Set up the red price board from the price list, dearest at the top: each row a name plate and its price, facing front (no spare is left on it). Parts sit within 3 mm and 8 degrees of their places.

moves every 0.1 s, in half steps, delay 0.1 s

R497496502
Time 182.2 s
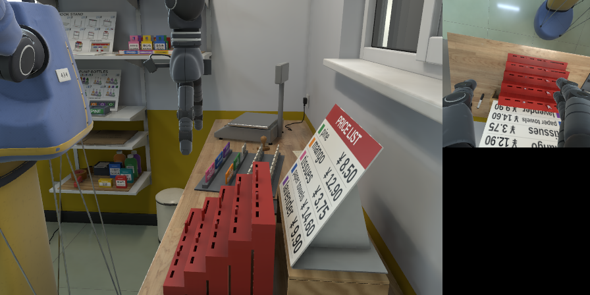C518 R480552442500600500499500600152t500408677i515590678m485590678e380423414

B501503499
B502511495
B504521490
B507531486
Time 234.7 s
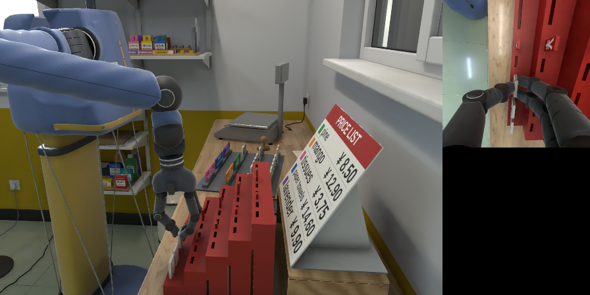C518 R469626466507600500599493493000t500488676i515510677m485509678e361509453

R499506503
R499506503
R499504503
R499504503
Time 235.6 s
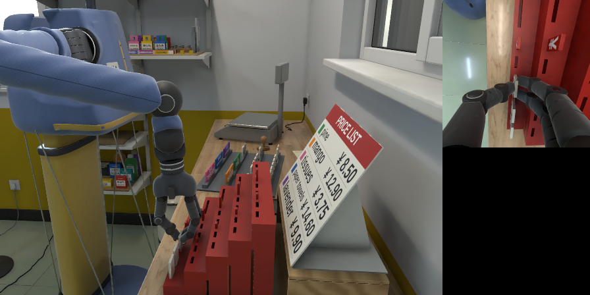C518 R469628466507600500599493493000t500488676i515510677m485509678e361510453

Rt500499500i500501500m500501500
R498494504t500498500i500502500m500502500
R497488502t500497500i500503500m500503500
R498480504t500497500i500503500m500503500
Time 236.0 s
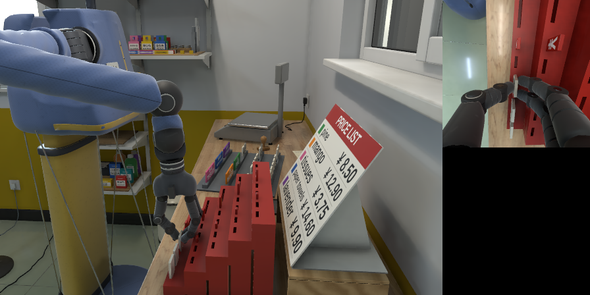C518 R469628466507600500599493493004t500485676i515512678m485512678e361510453

R498464508500498500500t500489500i500510500m500512500
R500452516500494500500t500492500i500510500m500511500
R502454536500482500500t500494500
R502462555498472501500
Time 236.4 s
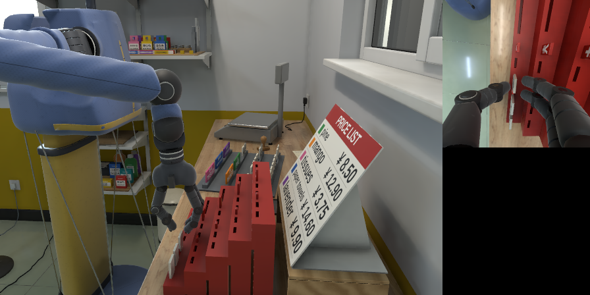C518 R469620468507600500600493496023t500476676i515521678m485522678e360509453

R502470563498466501500e517484502
R505474564500464500500
R505476564500464500500
R502480563501464502500
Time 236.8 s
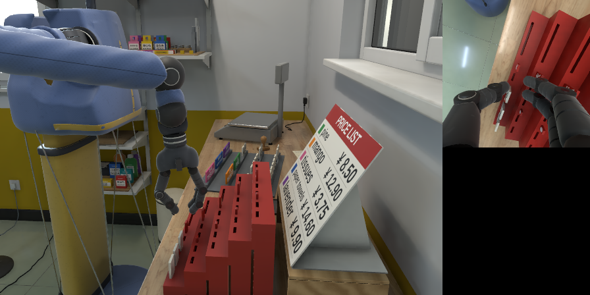C518 R470615481507600501597493522026t500475676i515523678m485524678e362506453

R503482561501462502500
R502486559501462502500
R501488557500462500500
R503488556502462499500
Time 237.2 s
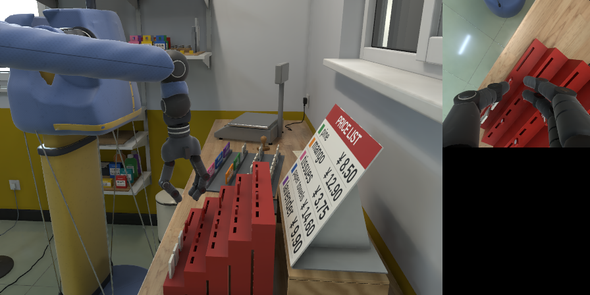C518 R471612496506600503586493551026t500475676i515523678m485524678e369504454

R503490554502464499500e526486506
R503492554501464502500e530488504
R503492554500462500500e531496505
R503496554500462500500e531496505
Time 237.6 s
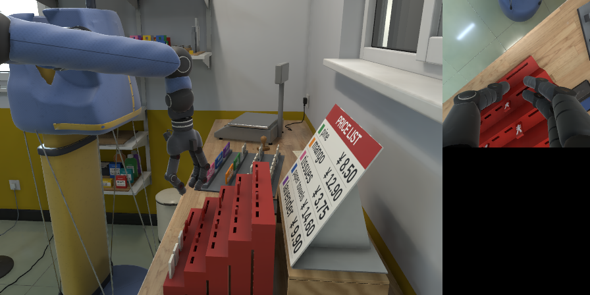C518 R472610505505600504570493571026t500475676i515523678m485524678e374501454

R504496551500462500500e528490505
R504496551502464499500
R502496552502464499500
R502496552501462502500
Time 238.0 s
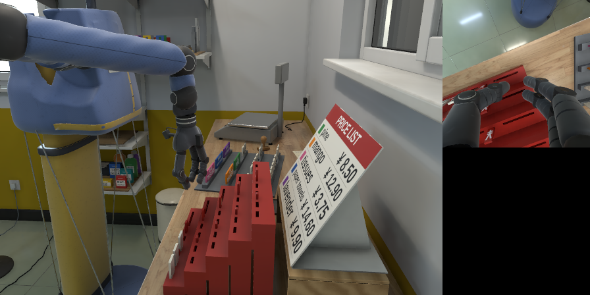C518 R473610516504600506548493587026t500475676i515523678m485524678e381499456

R504498551501462502500
R506498550500462500500
R505496548500464500500
R504496551500464500500e539488512
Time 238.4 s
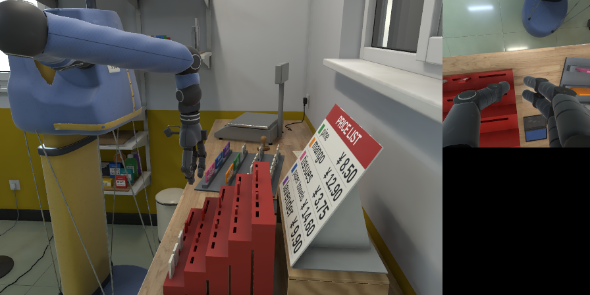C518 R474610527502600506521493598026t500475676i515523678m485524678e390498458

R504496551500462500500
R506494550500462500500
R506492550500462500500
R506492550502464499500
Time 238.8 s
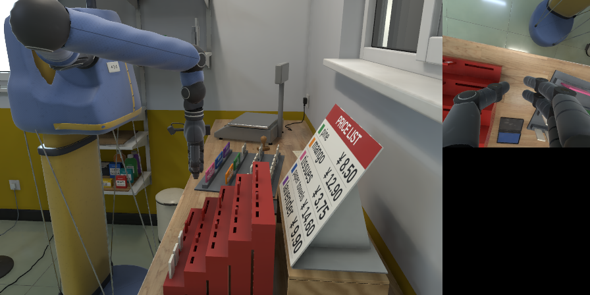C518 R476610537499600506493494600026t500475676i515523678m485524678e400495461

R505494553502464499500
R506496550500464500500e543488519
R507496552500462500500
R508496553500462500500
